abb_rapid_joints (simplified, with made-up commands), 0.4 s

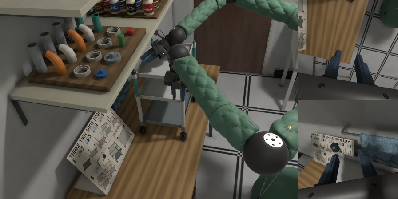R joints 100 30 -99 99 43 -41 -115, 936 75 478, 75 47 -46, 53 -85 0, 40. L joints 111 61 -99 115 -79 94 -37, 690 331 478, 2 1 -100, -100 -1 -2, 30. Torso joints 780. Base. Camera 446 1259 1298, 29 -70 -65, -95 -30 -10
T_ROB_R: MoveAbsJ [99.6,29.5,-99.1,99.4,42.8,-41.2,-114.5], v10, fine, tool0;
T_ROB_R: g_MoveTo 39.7;
T_ROB_L: MoveAbsJ [111.0,61.4,-99.3,114.7,-78.7,94.1,-36.6], v10, fine, tool0;
T_ROB_L: g_MoveTo 29.5;
Set_torso [780.0];
Set_base [0.0,0.0,0.0];

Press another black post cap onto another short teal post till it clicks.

T_ROB_R: MoveAbsJ [100.5,38.1,-99.8,103.7,43.8,-43.1,-114.5], v300, fine, tool0;
T_ROB_L: MoveAbsJ [111.0,61.5,-99.3,114.6,-78.8,94.0,-36.7], v10, fine, tool0;
